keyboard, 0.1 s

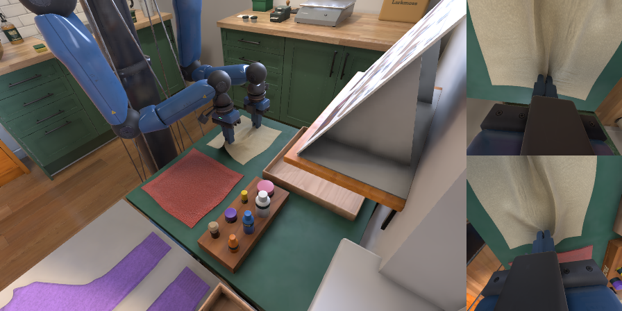R -54 561 701, 7 100 -6, 77 -9 -64, 3. L 57 595 835, 0 100 1, -77 0 64, 5. Base. Camera 608, -5 68 74, 100 7 0

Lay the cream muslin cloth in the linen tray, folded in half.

R> z3 L> r4 z2
